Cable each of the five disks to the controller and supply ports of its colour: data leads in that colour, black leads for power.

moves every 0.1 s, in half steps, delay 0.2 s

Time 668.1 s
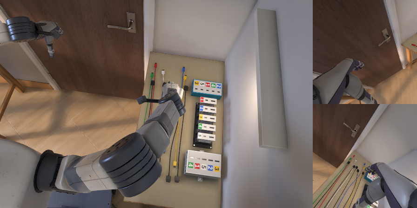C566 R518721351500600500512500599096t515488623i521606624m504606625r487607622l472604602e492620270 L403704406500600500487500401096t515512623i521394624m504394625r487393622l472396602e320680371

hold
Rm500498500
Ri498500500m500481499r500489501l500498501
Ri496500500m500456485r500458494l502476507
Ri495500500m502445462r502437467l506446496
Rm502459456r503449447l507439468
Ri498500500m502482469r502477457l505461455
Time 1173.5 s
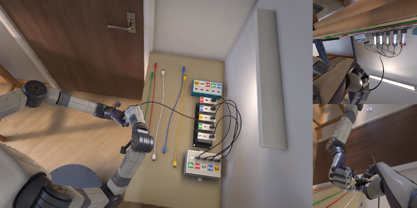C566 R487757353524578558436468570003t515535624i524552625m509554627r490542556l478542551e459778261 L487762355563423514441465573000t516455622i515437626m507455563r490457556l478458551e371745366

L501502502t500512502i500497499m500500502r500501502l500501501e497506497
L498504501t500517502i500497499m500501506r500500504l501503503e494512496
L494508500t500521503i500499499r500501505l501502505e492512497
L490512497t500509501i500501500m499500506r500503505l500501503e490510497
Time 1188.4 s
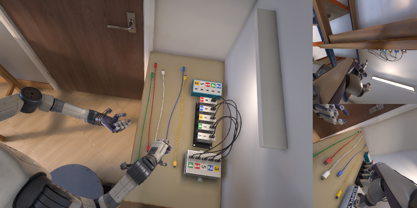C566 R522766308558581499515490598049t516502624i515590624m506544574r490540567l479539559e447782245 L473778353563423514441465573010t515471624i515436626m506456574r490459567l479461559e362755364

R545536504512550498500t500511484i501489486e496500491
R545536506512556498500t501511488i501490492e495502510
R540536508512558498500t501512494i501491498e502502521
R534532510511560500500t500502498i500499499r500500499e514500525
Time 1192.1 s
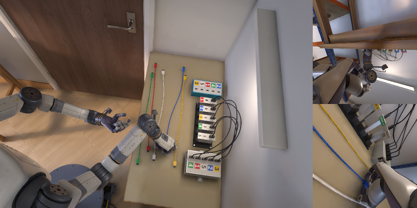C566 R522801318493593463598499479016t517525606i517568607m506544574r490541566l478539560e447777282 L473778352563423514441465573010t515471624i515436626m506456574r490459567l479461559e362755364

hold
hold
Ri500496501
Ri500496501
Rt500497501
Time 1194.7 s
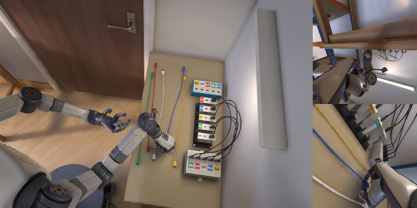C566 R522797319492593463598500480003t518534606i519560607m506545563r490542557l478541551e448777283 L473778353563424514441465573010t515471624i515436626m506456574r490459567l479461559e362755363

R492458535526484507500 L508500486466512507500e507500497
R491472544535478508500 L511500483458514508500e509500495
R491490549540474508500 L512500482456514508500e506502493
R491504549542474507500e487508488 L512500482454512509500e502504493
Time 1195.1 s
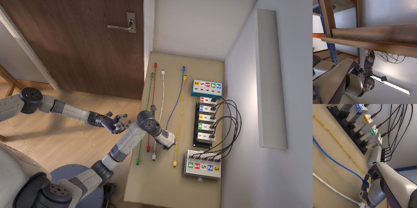C566 R521789324493597475599504488003t518534606i519560607m506545563r490542556l478542551e447776285 L475779351567430523448478583010t515471624i515436626m506456574r490459567l479461559e363756363

R493510548540476508500e503510469 L511498485455510511500e500504496
R491512549540476508500t500507497i501492496r500501500e517512455 L511498485455508511500e497504497
R490516551540476510500t501509496i502491495e525512447 L511498485453508512500
R484514553542478514500t501511495i502489494e527510453 L514500486454506514500
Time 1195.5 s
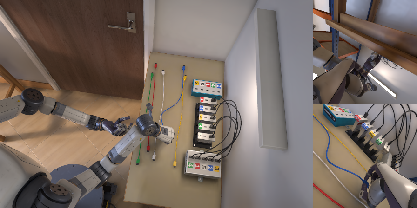C566 R519789335490599501599510508003t518534606i519560607m506545563r490542556l478542551e447777281 L477779348575445538456502590010t515471624i515436626m506456574r490459567l479461559e363756362

R481508555540480521500t501513493i502488492e530504461 L513498489454502514500
R472498556536486527500t502514492i502486491e534496476 L514496492456496515500
R466490556530492533500t502515492e537490490 L516496496456494519500
R460480552520498540500e540484504 L520496503459492520500
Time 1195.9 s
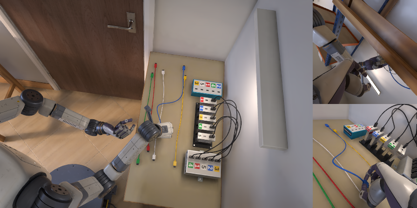C566 R515791347477594525595516526003t518534606i518560607m506545563r490543556l478542551e453778273 L480780346580467550457526586010t515471624i515436626m506456574r490459567l479461559e361758361

R457474545510502543500e542480514 L527496509459492520500
R459466537503508542500e538478522 L540498521464492518500
R463468527497510537500e530480523 L550500530473492513500
R470472518495508530500e523482521 L547502533484494508500
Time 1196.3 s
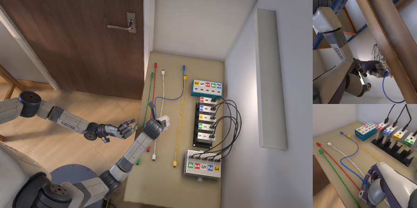C566 R506786357454581536588537530003t518534606i518560607m506545563r490543556l478542551e461775275 L485780347580495560448543573010t515471624i515436626m506456574r490459567l479461559e361760359

R478480511495506521500t500511494i502489493m500501499e517486515 L536500527491498505500
R489488504498504511500t500506497i501493496r500500499e509492507 L519500516
Ri501494496 L507500508500500500500
R500500500
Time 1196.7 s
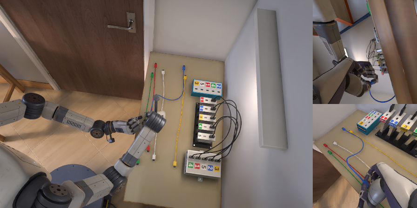C566 R500781361441572538581554524004t518534606i518560607m506545562r490543556l478542551e464772278 L494780353578506563443547567010t515471624i515436626m506456574r490459567l479461559e367758358

hold
hold
hold
L506500504496502500500t500496499i500504499r500500499
L511500513492504497500t501488497i501512497m500500498r500500497l500500498e509498496
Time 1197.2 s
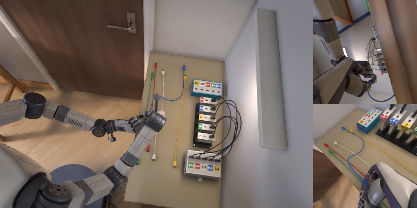C566 R500781361441571538581554523004t518534606i518560607m506546562r490543555l478542550e464772278 L494780353578505563443547567010t515471624i515436626m506456574r490459567l479461559e367758357

L520500518490504497500t501494499i501506499m500500499r500500499l501500500e516498492
L521504522492504497500t501488496i502512496m500500498r500500498l500500498e521494492
L520502518495504498500t499506502i499494502m500500501r500500501l500500501
L516502513i498492502l500500501
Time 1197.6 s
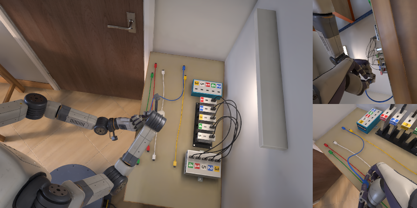C566 R500781361441571538581554523004t518534606i518560607m506546562r490543555l478542550e464772278 L497781356580507560446552566000t516462622i517445623m506456573r490459565l479461558e370757356

Rt500507497i502491495m500500501 Lt499509503i498490503
Rt500506498i502492496 Lt500504501i499496501
Rt499505498i501493496 L500500500t500501500i500499500
Rt500505498 Lt500492500i501507500
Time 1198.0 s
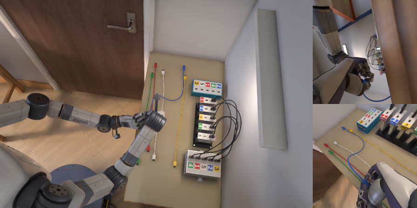C566 R500781361441571538581554524004t518534606i519560607m506546563r490543555l478542550e464772278 L500781358580507559447553566008t515469625i515437626m506456574r490459566l479461559e373755356

Lt500493500
Lt501494500i501507500
Li501508499
Lt501493498i501508498
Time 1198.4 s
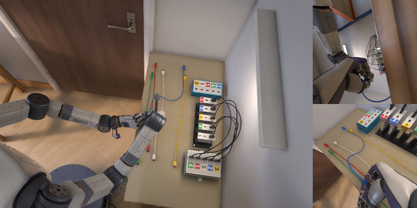C566 R500781361441571538581554523004t518534606i518560607m506546563r490543555l478542550e464772278 L500781358580508559447553566000t515464625i516442626m506456574r490459566l479461559e373755356

Lt502482493i503516493m500500498r500500498l500500498
Lt503473488i505524488m500500497r500500497l501500497
Lt503472487i505527486m500500497
L500500500t503473488m500500497r500500497l501499497
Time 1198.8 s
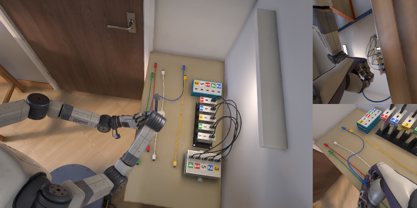C566 R500781361441571538581554524004t518534606i518560607m506546563r490543555l478542550e464772278 L499781358580508559447553566000t515462624i516444626m506456572r490459564l479461558e373755356

Lm500500497r500500497
Lm500500497l500500498
Lm500500497r500500497l500500498
hold
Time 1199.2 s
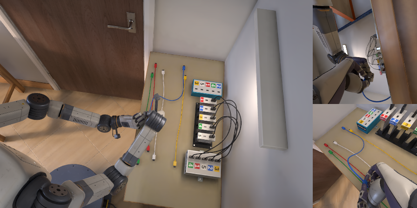C566 R500781361441571538581554523004t518534606i518560607m506546563r490543555l478542550e464772278 L500781358580507559447553566000t515462624i516444626m506456569r490460561l479460555e373755356

Rt500504498i501495497 Lt503474488i505526487m500500497r500499497l500499498
Rt500501499i500498499 Lt503475489i505525488m500500497l500499498
Rt500499500i500501500 Lt503476490r500499498
Rt500496501i500503500 Li505524489m500499498l500499499
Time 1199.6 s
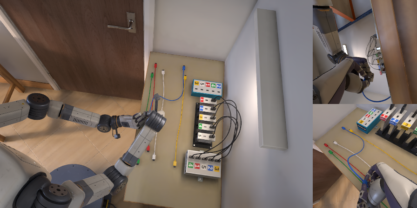C566 R500781361441571538581554524004t518534606i518560607m506546563r490543555l478542550e464772278 L500781358580508559447553566000t515462624i516444626m506456565r490459558l478459552e373755356

Rt500494501i500505500 Lt503477490m500499498r499499499
Rt499492502i499507500m500499505r500497503l500498504
Rt499493501m500498507r500498506l501497504
Rt499494500i499503501m500498507r500499505l500499504
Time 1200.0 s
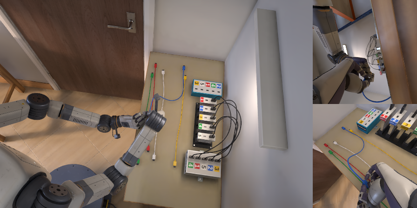C566 R500781361441571538581554523012t518528607i518565607m506545564r490542556l478542551e464772278 L499781358580508559447553566000t515462624i516444626m507455563r490458557l478458551e373755356

R501498497m500500506r500500507l500500502 Lt502478491i504523490r500499499
R511486489501500497500t498498499m500500504l500500502
R521470477507498495500m500500503
R523464461516496487500r500500502l501500502
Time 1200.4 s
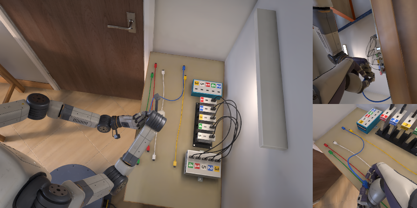C566 R501780361441571538581554523017t518524606i517568608m506544573r490541564l478540555e465772278 L499781358580507559447553566000t514462624i517444626m507455563r490457556l478458551e373756356

R517468450528496478500t499501500 L502498499498500501500
R501484446537494468500t500502500l500500502 L502486495493502498500t505478491
R484498448543494466500 L505468490487506494500
R476508456541494467500e426540398 L508448486480510488500
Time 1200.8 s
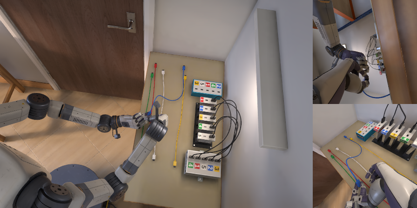C566 R504774352450572548586538534017t516524606i517568608m506543574r490541566l479540558e462776267 L500780358580509559447554565000t513461624i518444626m507455563r490457556l478458551e372755356

R477510464536496471500t501501500l501500501e442524396 L510432481475512486500
R482512475528496478500e458512413 L511420479470514484500
R483514485520498486500t500500501 L516406475467516483500t506478491
R491506493512500493500l500499501 L511408483466516483500
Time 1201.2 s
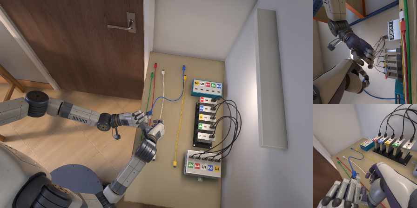C566 R501775345462567564590510543015t517526606i517568608m506543574r490540566l479540559e450782248 L502768354586510550457569559000t513462624i518444626m507455562r490457556l478458551e373753359

L508408486466518483500e505474519
R500502500 L506408489466518483500e508470521
L506406489467520481500t507478491
L505406490467520483500
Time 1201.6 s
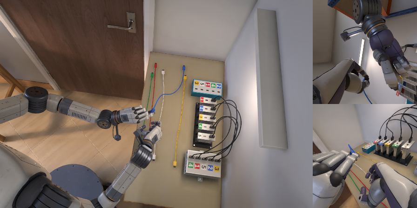C566 R499776344465565567590504543015t517526607i517568608m506543574r490540566l479539560e447782245 L504749350592511537472585544000t514462624i518444626m507455562r490457556l478458551e374748362

L503406492467520483500
L503406497467520483500e510468515
L501404497469522482500
L501404497470522484500
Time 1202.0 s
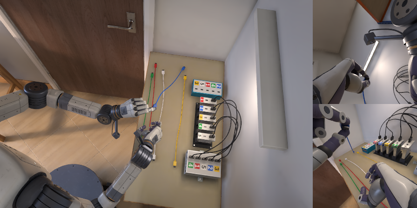C566 R500776344465565567590505543015t517526607i517568608m506543574r490540566l479539560e447782244 L505730348597506521488596526000t516462624i518444626m507455562r490457556l478458551e376742365

L499404498470522484500e513466512
L498404501470522484500e515448518
L497404503470522484500e515446518
L498406505471522486500e517444515
